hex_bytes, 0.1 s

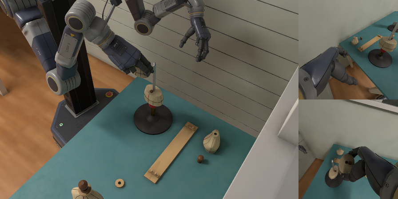R -30 642 683, 29 90 31, 74 -1 -67, 63, tips 16 10 125, 23 94 127, 6 83 125, -10 43 56, -22 42 51. L 174 789 921, -33 91 -26, -61 0 80, 92, tips 15 7 124, 23 -100 125, 7 -100 125, -10 -40 66, -21 -39 60. Base. Camera 989, 1 77 64, 100 -1 0

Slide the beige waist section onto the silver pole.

83E8017D37EF8008257EE8008008008008008008008008008008008008008008008008008008008008000B1800800800800800800800800800800800800800800800800800800
